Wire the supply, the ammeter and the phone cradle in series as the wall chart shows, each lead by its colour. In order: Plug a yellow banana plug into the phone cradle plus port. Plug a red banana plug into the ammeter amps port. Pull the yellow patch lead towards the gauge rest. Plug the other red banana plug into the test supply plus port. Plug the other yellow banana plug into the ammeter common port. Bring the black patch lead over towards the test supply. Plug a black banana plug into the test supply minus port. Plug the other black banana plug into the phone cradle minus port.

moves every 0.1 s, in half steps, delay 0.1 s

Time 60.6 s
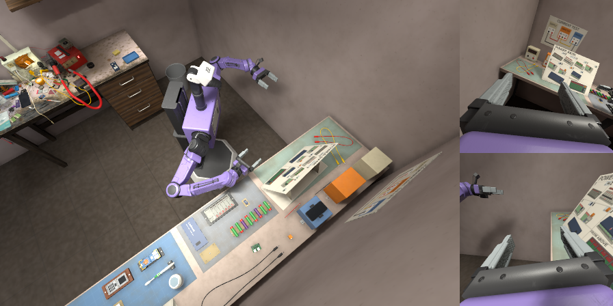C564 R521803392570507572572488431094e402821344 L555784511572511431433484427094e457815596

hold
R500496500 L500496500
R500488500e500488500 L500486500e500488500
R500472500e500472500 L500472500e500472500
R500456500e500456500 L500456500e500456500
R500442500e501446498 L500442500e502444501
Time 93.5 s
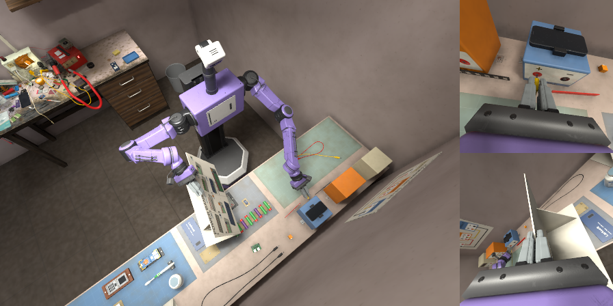C564 R455744318555558440418550473007e357754379 L597827334547562436419500441010e568786453

hold
hold
hold
L508498491
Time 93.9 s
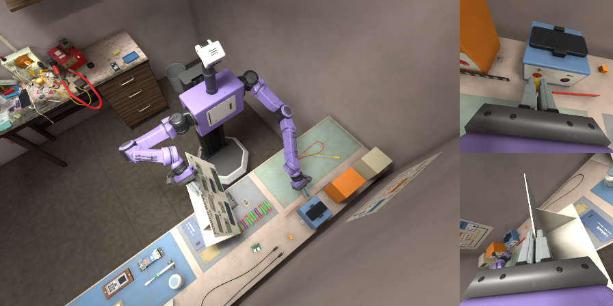C564 R455744318555558440418550473007e357754379 L597827334546562437419500441010e567786452

L512500482
L514500478
L513500480
L514500483
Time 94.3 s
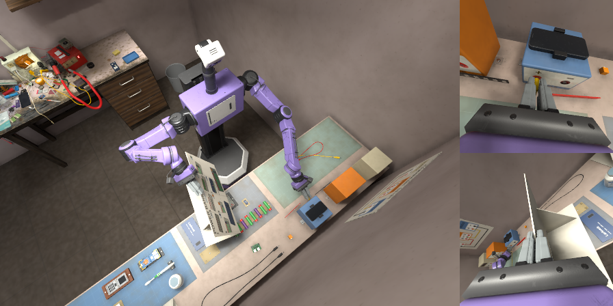C564 R455744318555558440418550473007e357754379 L598827333547562437420500441010e566785450

L512502486
L510502488
L510504488
hold
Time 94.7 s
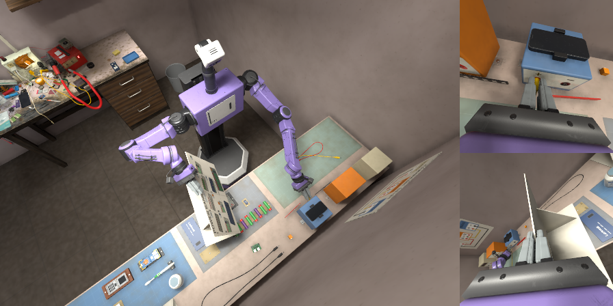C564 R455744318555558440418550473007e357754379 L599827332546562437419500441010e565785449

L512506486
L508504491
L504502493
L501500498
L498500503
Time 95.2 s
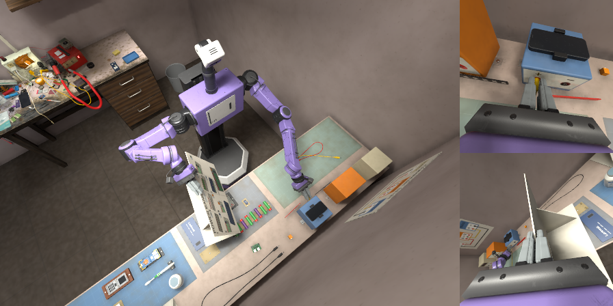C564 R455744318555558440418550473007e357754379 L599827332547562437420500441010e565785449

hold
hold
hold
hold
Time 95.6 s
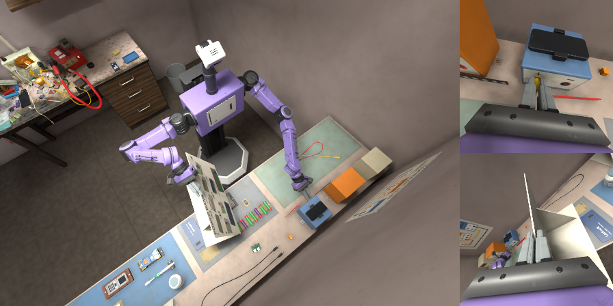C564 R455744317555558440418550473007e357754379 L599827332547561436419500441010e566785450

hold
L496498502500500500513
hold
L499498502
